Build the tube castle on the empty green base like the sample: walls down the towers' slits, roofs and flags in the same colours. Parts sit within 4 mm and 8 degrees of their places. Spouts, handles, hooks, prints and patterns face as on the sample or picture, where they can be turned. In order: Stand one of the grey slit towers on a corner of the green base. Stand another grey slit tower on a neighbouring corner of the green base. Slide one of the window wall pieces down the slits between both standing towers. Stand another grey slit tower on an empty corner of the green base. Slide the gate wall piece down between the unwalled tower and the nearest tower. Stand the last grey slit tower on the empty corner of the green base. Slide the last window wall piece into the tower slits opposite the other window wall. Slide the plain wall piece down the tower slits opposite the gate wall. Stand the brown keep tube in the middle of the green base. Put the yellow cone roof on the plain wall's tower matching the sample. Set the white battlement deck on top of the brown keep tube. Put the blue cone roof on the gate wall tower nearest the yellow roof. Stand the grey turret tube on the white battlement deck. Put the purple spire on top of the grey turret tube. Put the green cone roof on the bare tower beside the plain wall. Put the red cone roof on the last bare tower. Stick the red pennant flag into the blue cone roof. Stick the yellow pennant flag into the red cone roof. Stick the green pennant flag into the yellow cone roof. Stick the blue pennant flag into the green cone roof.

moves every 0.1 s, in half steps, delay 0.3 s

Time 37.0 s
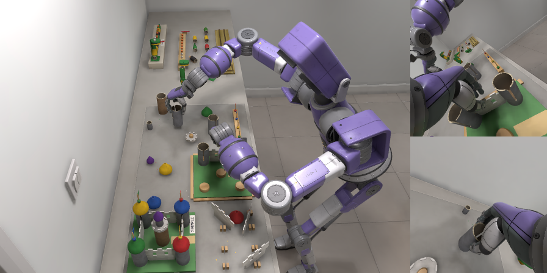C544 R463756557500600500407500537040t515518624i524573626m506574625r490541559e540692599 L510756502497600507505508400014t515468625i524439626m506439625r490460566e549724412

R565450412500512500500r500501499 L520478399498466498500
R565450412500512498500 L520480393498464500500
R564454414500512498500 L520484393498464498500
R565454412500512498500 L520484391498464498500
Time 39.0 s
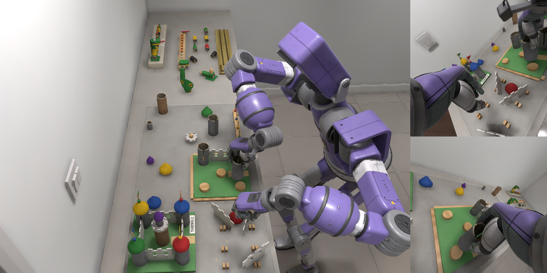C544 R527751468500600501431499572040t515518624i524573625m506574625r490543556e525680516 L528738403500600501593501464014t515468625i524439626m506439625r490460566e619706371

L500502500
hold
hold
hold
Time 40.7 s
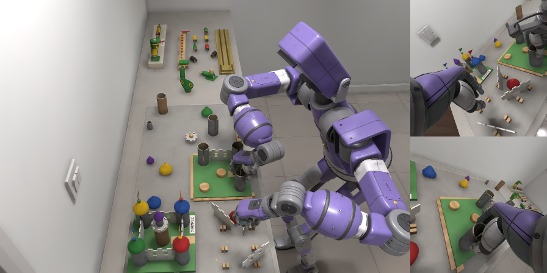C544 R528761467501600500431500573040t515518624i524573625m506574625r490543556e521697516 L528740401500600500594500465014t515468625i524439626m506439625r490460566e620706371

hold
hold
hold
R500500500
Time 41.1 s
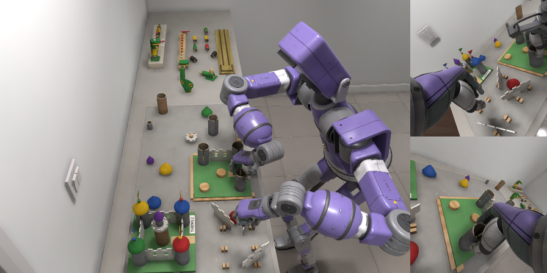C544 R528761467501600500431500573040t515518624i524573625m506574625r490543556e521697516 L528740401500600500594500465014t515468625i524439626m506439625r490460566e620706371

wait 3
Rt501512498i499494499m500495499
R500504500t500503500i500498500m500498500
R500506500t500499500i500501500m500501500
Rt500499500i500501500m500501500
R500506500t500499500i500502500m500502500
Rt500498500i500502500m500503500
Rt500494500i500507500m500506500r500499502
Rt500495500r500499505
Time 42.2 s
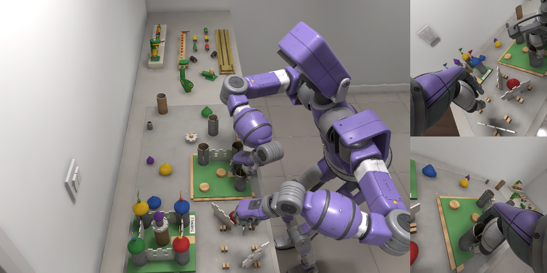C544 R528762467501600500431500573044t515516625i524575625m506576625r490543556e521698516 L528740401500600500594500465014t515468625i524439626m506439625r490460566e620706371

Rt500497500r500498506
Rr500498506
Rm500501500r500499505
R500498500
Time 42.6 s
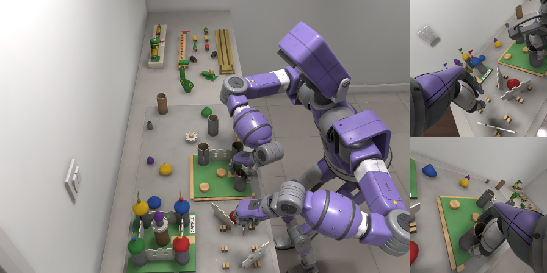C544 R528762467501600500431500573055t515511625i524582625m506581625r490541560e521698516 L528740401500600500594500465014t515468625i524439626m506439625r490460566e620706371

Rt500501500 L500500502
R500498500r500500501 L501502508
R500496500 L504506520
R500486500 L506518543
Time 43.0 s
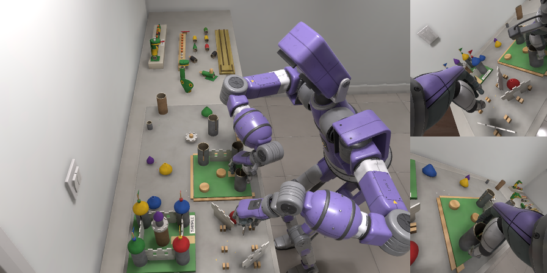C544 R528762467501600500431500573056t515511625i524582625m506582625r490540565e521698516 L528740401500600500594500466014t515468625i524439626m506439625r490460566e620706371

R500474500 L508532561
R500456500 L509546575
R497444506t500499500e505450511 L511554577
R492448525500502500500e506428527 L510558565
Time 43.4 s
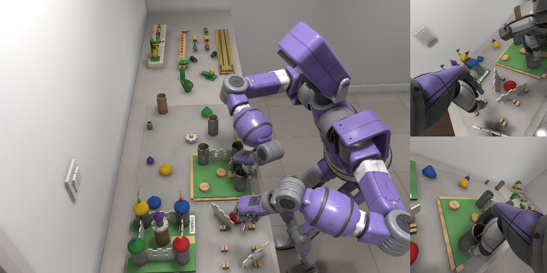C544 R528759467501600500431500573055t515512625i524582625m506582625r490540566e521696516 L529744409500600500594500465014t515468625i524439626m506439625r490460566e619707371

R485458549500506500500e506418547 L507556551
R477476574500508500500e506420567 L503542530
R471488594500508500500e510420581 L502530516
R468496607500510500500e509438593 L501516506
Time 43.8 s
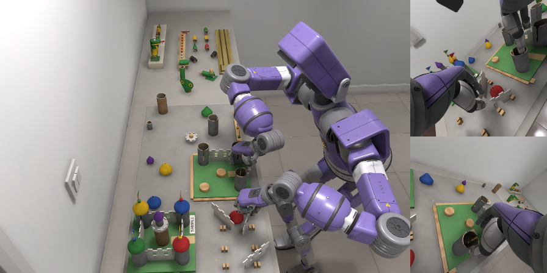C544 R526749472501600500432500574056t515511625i524582625m506582625r490540566e522683521 L531755423500600500594500466014t515468625i524439626m506439625r490460566e615710371

R468500609500510500500e503470601
R466502609502510500500 L498502498
R463502613502510500500 L498500498
R463504613502510500500
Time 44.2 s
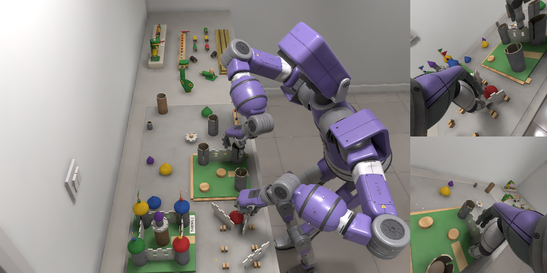C544 R520747492500600499437501578056t515511625i524582625m506582625r490540566e523671540 L532759425500600500594500465014t515468625i524439626m506439625r490460566e615712372

R465504613500510500500e521508616
R465502613500510500500e529516617
R465502613502510500500e533528616
R465504613502510500500e540536610
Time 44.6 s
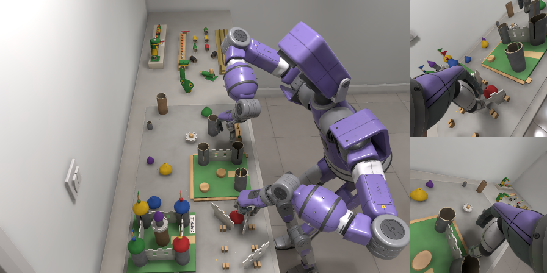C544 R513748516501600499443501582056t515511625i524582625m506582625r490540566e526673564 L531759425500600500594500465014t515468625i524439626m506439625r490460566e615712372

R468506603502510502500e545528597
R474514588502508502500
R478524568502506502500
R486526543
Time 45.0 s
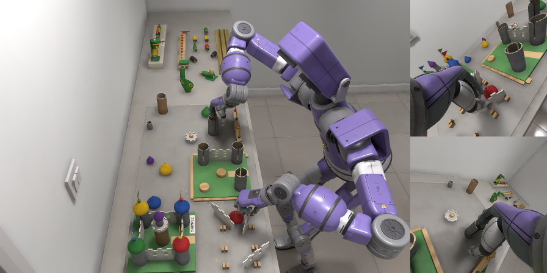C544 R506749539501600499449501586056t515511625i524582625m506582625r490540566e534679587 L531759425500600500594500465014t515468625i524439626m506439625r490460566e615712372

R492520519500502500500
R497512506
R498508502
hold
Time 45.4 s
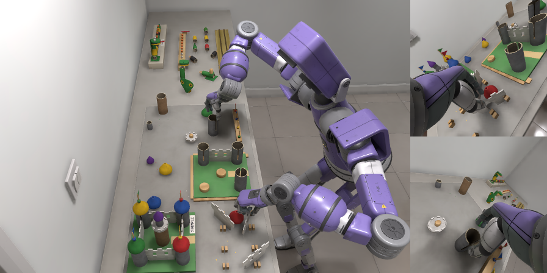C544 R503753549500600500451500587056t515511625i524582625m506582625r490540566e538684594 L531759425500600500594500465014t515468625i524439626m506439625r490460566e615712372

hold
hold
L500512500
L500526500
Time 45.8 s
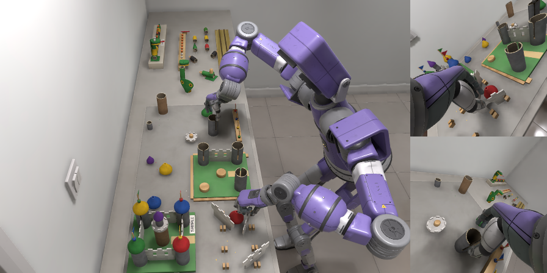C544 R503754549500600500452500587056t515511625i524582625m506582625r490540566e538684595 L531759425500600500594500465014t515468625i524439626m506439625r490460566e615712372

L500540500
L500542502t500495500i500504500m501502501
L500532502t500493500i500506500m501504501
L500518500t500493500i500506500m500505500
Lt500493499i500506499m500507499
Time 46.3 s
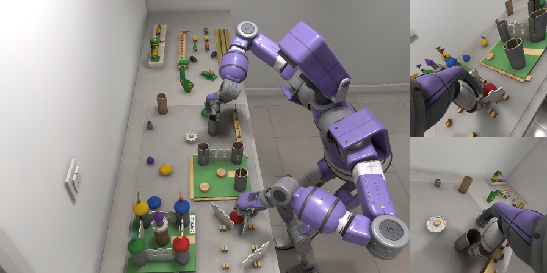C544 R503754549500600500451500587056t515511625i524582625m506582625r490540566e538684594 L531765425500600500594500465014t515468625i524439626m506439625r490460566e614713372

Li500506499m500506499
Lt500498500i500501500m500505500
Lt501493498i499502499m500501499
Lt501489496i498503498m499501498r500500497
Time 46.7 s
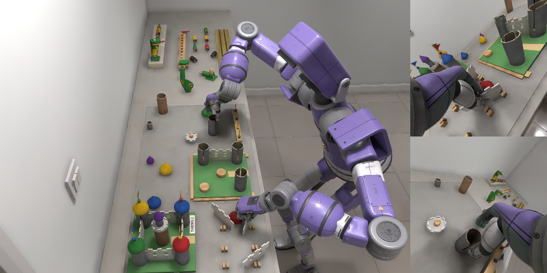C544 R503754549500600500451500587056t515511625i524582625m506582625r490540566e538684594 L531768425500600500594500465000t515461625i524445626m507445626r490460566e614714372

Lm499502498
L500498500t501491497i499505498m499504498r500500497
L500490500t501492498m500505498r500500497
L500478502
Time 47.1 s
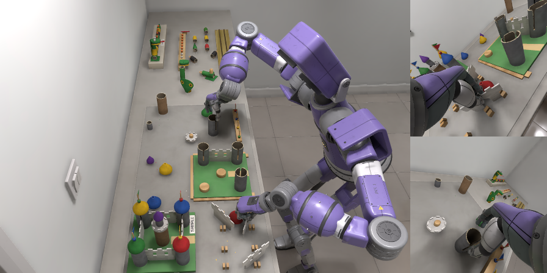C544 R503754549500600500451500587056t515511625i524582625m506582625r490540566e538684594 L531768425500600500594500465000t515459624i524445625m506445625r490460564e614714372

L498460504500498500500r500500497
L493444507
L482432520500496502500
L469432535500492502500i499505499r500499499
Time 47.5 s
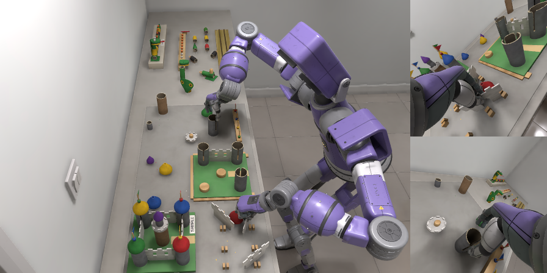C544 R503754549500600500451500587056t515511625i524582625m506582625r490540566e538684594 L531766425500600500594500466000t515459625i524446625m506445625r490460561e614713372

R500500500 L459436552502488500500e415502510
L451440568502486500500
L455448576500486502500t501491497r500499499
L460452587500484504500
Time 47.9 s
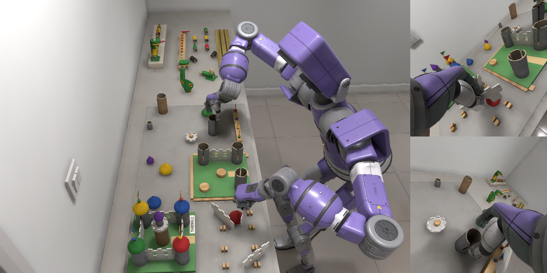C544 R503754549500600500452500587056t515511625i524582625m506582625r490540566e538684594 L527752430499600500595501470000t515459625i524446626m506445625r490459559e603713373

L469462594500482502500
L479470596500482502500
L492476602500482502500e393486568
L504480605502482504500e400482579
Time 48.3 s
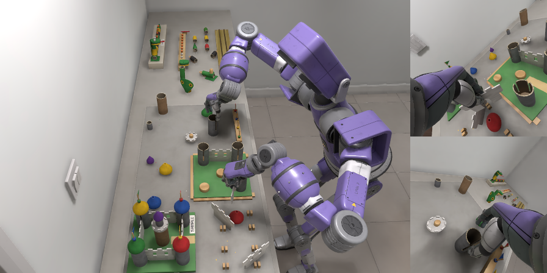C544 R503754549500600500451500587056t515511625i524582625m506582625r490540566e538684594 L518741447498600501598502481000t515459625i524446626m506445625r490458558e579713381

L517484602502482504500e410480586
L525488597502482504500e422468585
L527502579500486502500e441462573
L521514558500490500500e463460551
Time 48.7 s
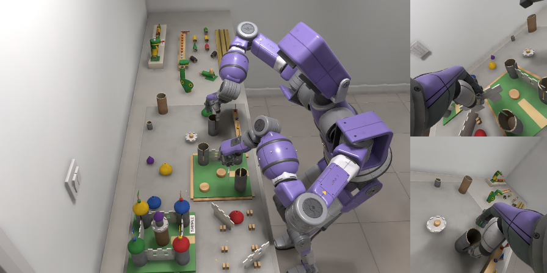C544 R503754549500600500452500587056t515511625i524582625m506582625r490540566e538684594 L517737468496600500600504494000t515459625i524446626m506445625r490458558e558710397

L515520534e481474530
L508518519502498500500e493482515
L503514506e497500506
L500506502500500500500e500498502
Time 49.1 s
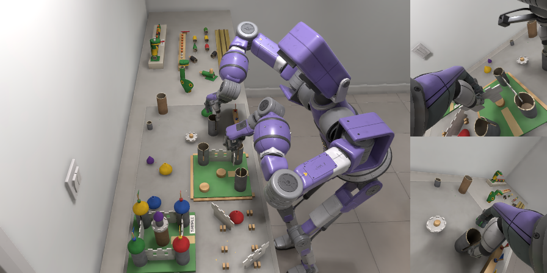C544 R503754549500600500451500587056t515511625i524582625m506582625r490540566e538684594 L522737483495600500600505503000t515459625i524446626m506445625r490458558e549703409

Le500500500
hold
L500500498
hold
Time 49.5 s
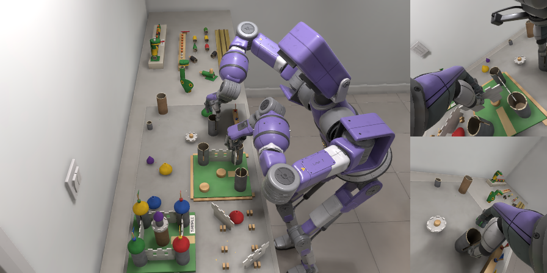C544 R503754549500600500451500587056t515511625i524582625m506582625r490540566e538684594 L523740484495600500600505503000t515459625i524446626m506445625r490458558e549702409

hold
hold
L500512500504496498500
L502522500506494497500
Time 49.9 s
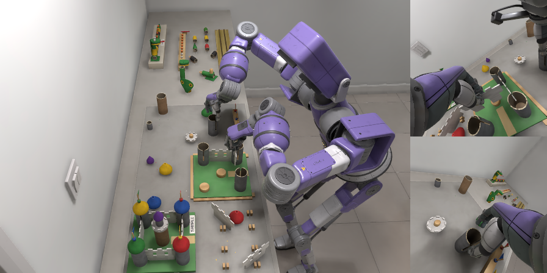C544 R503754549500600500451500587056t515511625i524582625m506582625r490540566e538684594 L523740484495600500600505503000t515459625i524446626m506445625r490458558e549702409

L508532501504496496500
L514534501502498498500
L520532502
L524526500
L520518502
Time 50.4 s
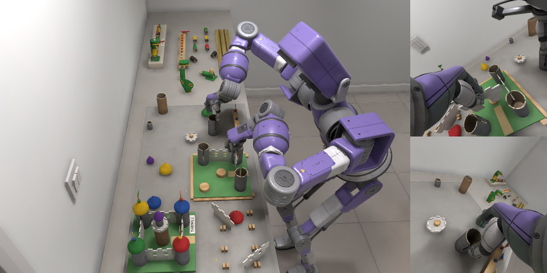C544 R503754549500600500451500587056t515511625i524582625m506582625r490540566e538684594 L524745484497600503600503506000t515459625i524446626m506445625r490458558e549706409

L510514501
L502514500
L498518500
L496518500
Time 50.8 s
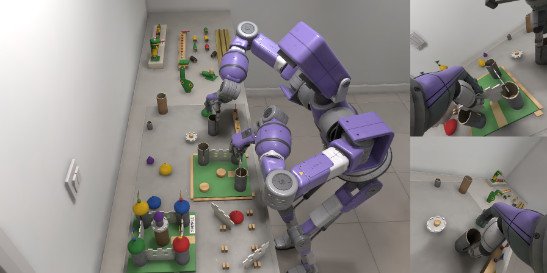C544 R503754549500600500451500587056t515511625i524582625m506582625r490540566e538684594 L528749484497600503600503507000t515459625i524446626m506445625r490458558e549709409

L498516500
L500512500
hold
hold
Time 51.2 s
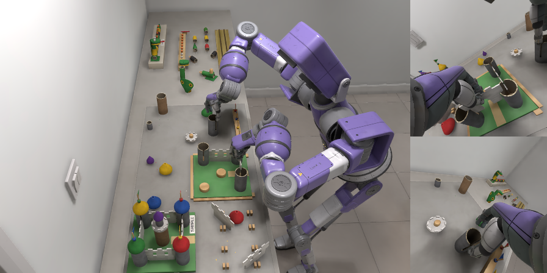C544 R503754549500600500452500587056t515511625i524582625m506582625r490540566e538684594 L527753484497600503600503507000t515459625i524446626m506445625r490458558e549711409

hold
L500506500t502487495i498507497m499506497r500499500
L500514502t503483493i498509496m499508496r500499499
L500522502
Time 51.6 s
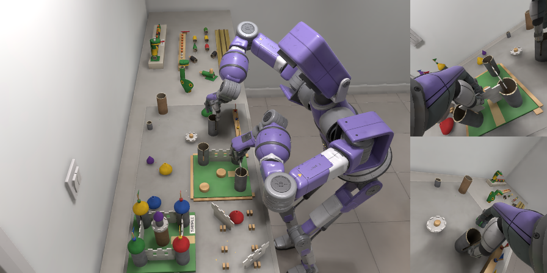C544 R503754549500600500451500587056t515511625i524582625m506582625r490540566e538684594 L527754484497600503600503507000t515459625i524446626m506445625r490458558e549712409

L500524502
L500524502t502483494
L500522500
L500518498
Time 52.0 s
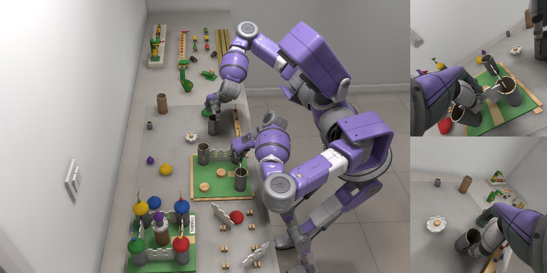C544 R503754549500600500451500587056t515511625i524582625m506582625r490540566e538684594 L527757485497600503600503507000t515459624i524447625m506446625r490457557e549714409

L499516494
L499520494e505504492
L501524494
L500526496
